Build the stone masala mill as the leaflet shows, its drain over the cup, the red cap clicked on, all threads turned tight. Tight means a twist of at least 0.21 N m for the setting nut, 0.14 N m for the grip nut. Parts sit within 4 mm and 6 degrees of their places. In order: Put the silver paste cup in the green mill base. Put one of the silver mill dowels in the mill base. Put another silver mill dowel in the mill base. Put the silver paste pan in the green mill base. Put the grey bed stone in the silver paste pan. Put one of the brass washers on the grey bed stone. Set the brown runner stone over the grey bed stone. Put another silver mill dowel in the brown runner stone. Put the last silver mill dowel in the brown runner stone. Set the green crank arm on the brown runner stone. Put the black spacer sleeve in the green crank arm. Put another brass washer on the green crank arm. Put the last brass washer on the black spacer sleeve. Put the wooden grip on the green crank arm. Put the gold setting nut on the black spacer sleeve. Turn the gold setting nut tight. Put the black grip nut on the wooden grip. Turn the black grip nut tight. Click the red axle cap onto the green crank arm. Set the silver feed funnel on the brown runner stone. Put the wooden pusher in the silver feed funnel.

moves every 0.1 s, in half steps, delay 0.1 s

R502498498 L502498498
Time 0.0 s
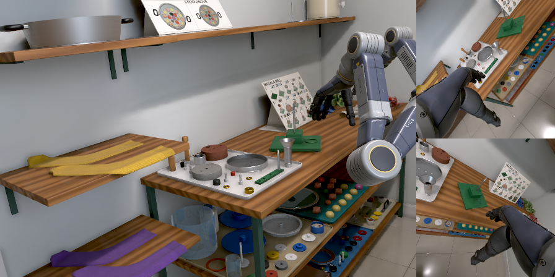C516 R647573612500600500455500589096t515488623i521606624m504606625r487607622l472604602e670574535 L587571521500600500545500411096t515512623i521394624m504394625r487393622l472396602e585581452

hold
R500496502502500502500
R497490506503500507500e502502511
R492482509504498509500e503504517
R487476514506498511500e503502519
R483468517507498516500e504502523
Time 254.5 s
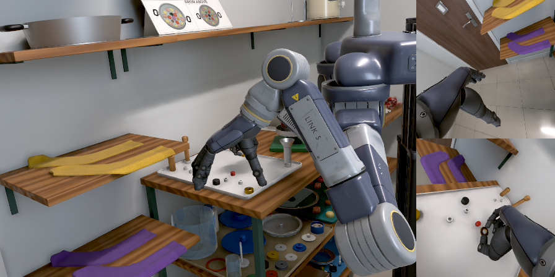C516 R529618607499600500402499521009t518530607i518563608m507544564r490542558l478541552e598619568 L503571422500600500597500476096t515512623i521394624m504394625r487393622l472396602e554582377

R572450584500506498500
R572450586500506500500
R572452586500506500500e523464563
R572454586500506500500
R572454586500506500500
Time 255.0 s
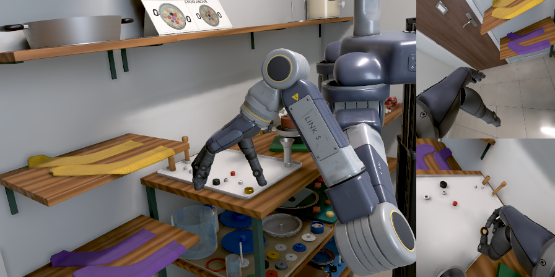C516 R548605631500600500403500526009t518530607i518563608m507544564r490542558l478541552e602610585 L503571423500600500597500476096t515512623i521394624m504394625r487393622l472396602e554582377

R572454584500506498500
R574454585500506498500
R574456587500506500500
R574458587500506500500
R574460585502506500500
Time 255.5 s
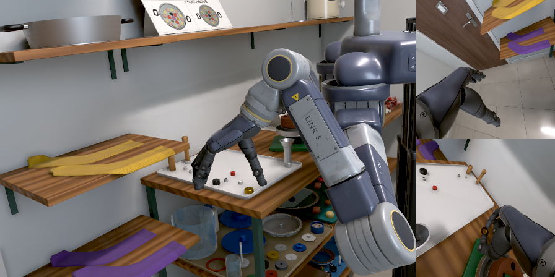C516 R570592657500600499405500532009t518530607i518563608m507544564r490542558l478541552e609596600 L503571423500600500597500476096t515512623i521394624m504394625r487393622l472396602e554582377

R574462587502506500500e533434541
R576464587502508500500
R572470582502508498500
R566482575502506498500
R550498558
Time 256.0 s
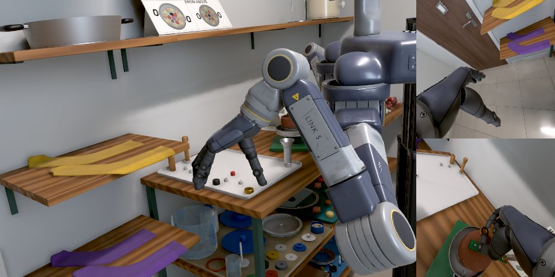C516 R589585680500600499407500537009t518530607i518563608m507544564r490542558l478541552e616577610 L503571423500600500597500476096t515512623i521394624m504394625r487393622l472396602e554582377

R536514539
R519522520502502500500
R505522505
R500514498
hold
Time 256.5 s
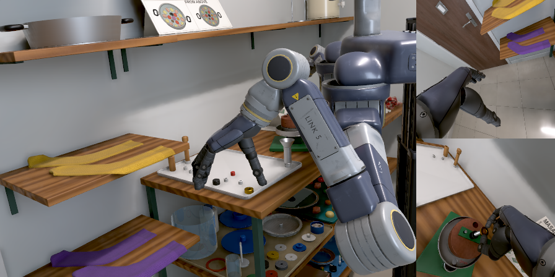C516 R592590684500600500407500538009t518530607i518563608m507544564r490542558l478541552e617574611 L503571423500600500597500476096t515512623i521394624m504394625r487393622l472396602e554582377

hold
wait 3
R501498496
hold
Rt499502499i501495497
hold
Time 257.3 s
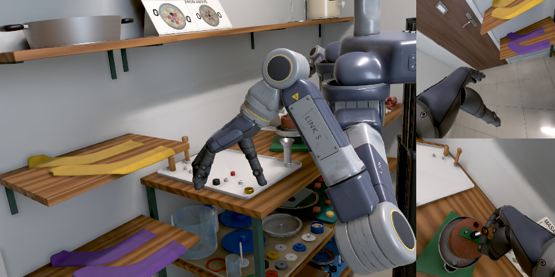C516 R592589684500600500407500538009t518530607i518563608m507544564r490542558l478541552e617575611 L503571423500600500597500476096t515512623i521394624m504394625r487393622l472396602e554582377

hold
R501502496
R501506496
R500508498
R502508498
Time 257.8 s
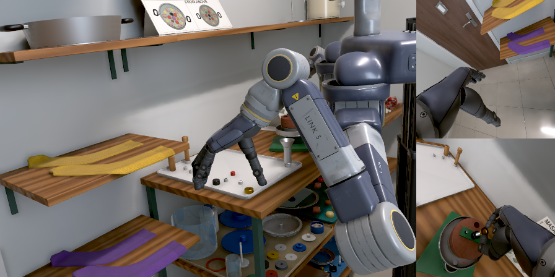C516 R592591683500600500407500538009t518529607i518563608m507544564r490542558l478541552e617576610 L503571423500600500597500476096t515512623i521394624m504394625r487393622l472396602e554582377

hold
R502500498
hold
hold
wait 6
R502506498494500501500
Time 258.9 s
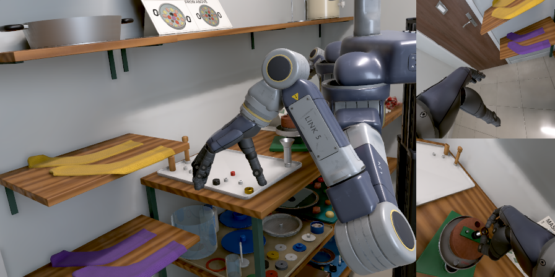C516 R592592683500600500407500538009t517530607i518563608m507544564r490542558l478541552e617576610 L503571423500600500597500476096t515512623i521394624m504394625r487393622l472396602e554582377

R502516498489500504500
R502524498484500507500
R502526500482500509500
R502522500484500507500
R502516498489500504500
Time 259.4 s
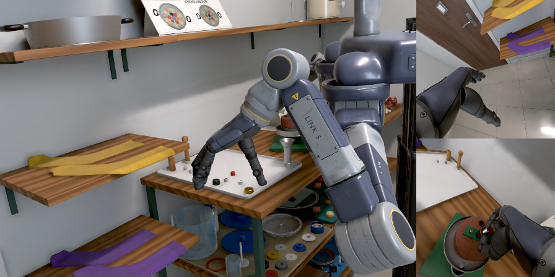C516 R592598683494599485407500538009t517529607i518563608m507544564r490542558l478541552e615572612 L503571423500600500597500476096t515512623i521394624m504394625r487393622l472396602e554582377

R502508498
hold
hold
hold
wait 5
Ri500496499
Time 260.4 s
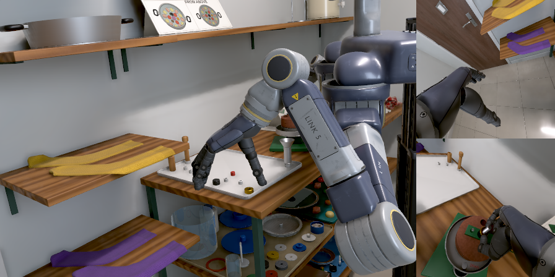C516 R592599683494598484407500538009t517530607i518563608m507544564r490542558l478541552e615571613 L503571423500600500597500476096t515512623i521394624m504394625r487393622l472396602e554582377

Rt500501499i500499499
Rt500499500i500501500
Rt500497501i500502500
Rt500496500i500504500
Rt499495500i499505500m500499503r500500502l500500502
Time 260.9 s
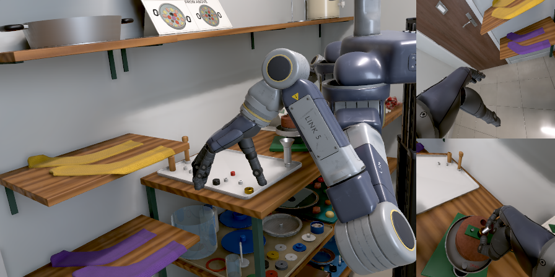C516 R592599683494598484407500538014t517526607i518566608m507544564r490542558l478541552e615571613 L503571423500600500597500476096t515512623i521394624m504394625r487393622l472396602e554582377

Ri499504500m500500506r500500504l500500503
R502494498t500499500m500500506r500499503l500499503
R502478500m500500506r500499502l500500503
R504460503r500500502l500500502
R504452503m500500503r500500502l500500502
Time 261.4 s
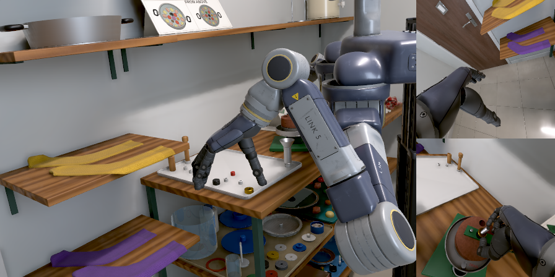C516 R592595684494598484407500538017t517524607i517569608m507544573r490541562l478541557e615568614 L503571423500600500597500476096t515512623i521394624m504394625r487393622l472396602e554582377

R502458500r500500502
R502474500r499500502
Rl501500501
Rr500500502
Rr500499501l500499501
hold
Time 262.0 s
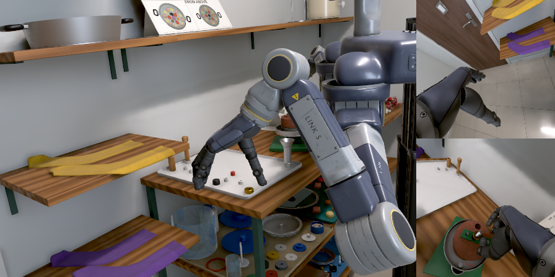C516 R592589684494598484407500538017t517524607i517569608m507544574r490541565l478540559e615564615 L503571423500600500597500476096t515512623i521394624m504394625r487393622l472396602e554582377

Rt500498504i500504506m499500504
Rt501489513i501515515m499502521
Rt501477517i504528516m498522542l501500500
Rt498471511i506529508m500555543r500500501
Rt499476503i505516502m501552526
Rt498487499i503505500m502537507
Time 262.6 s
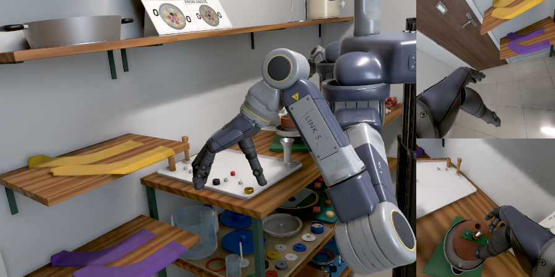C516 R592589684494598484407500538080t516497625i521602625m505581624r490540566l479539559e615564615 L503571423500600500597500476096t515512623i521394624m504394625r487393622l472396602e554582377

Rt499495499i502502500m501516500
Ri501502499
hold
R499498496t500503501i500496501m500497500
R482496489t500512501i500490500m500488500
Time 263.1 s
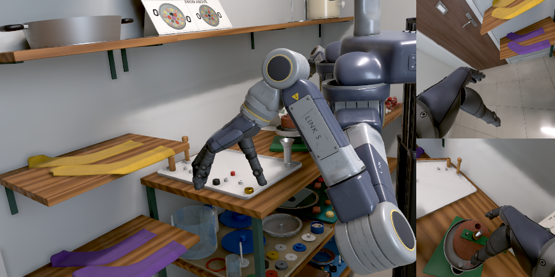C516 R592589684494598484407500538096t515489623i523600626m506605626r490540566l479539559e615564615 L503571423500600500597500476096t515512623i521394624m504394625r487393622l472396602e554582377

R461496479502502500500t500515501
R433500467504504499500t500512500i500494499m500489500
R412506458504504499500t500510500i500492499m500489500e477570482
R399510451502504498500t500513500i500490500m500488500
R393514450502504498500t500513500i500490500m500488500
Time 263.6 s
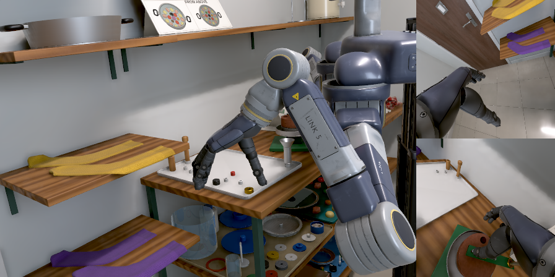C516 R575590677494599487409500540065t515507625i523587626m506587626r490540566l479539559e609580610 L503571423500600500597500476096t515512623i521394624m504394625r487393622l472396602e554581377

R391516450504504499500t500505500i500493500
R391516450504504499500t500502499i500498499m500498499r500500499
R391516452502504498500i500497500m500496500r501500500
R393516452502504498500t500503500i500495500m500496500
R393518452504504501500t500502500i500498500m500499500
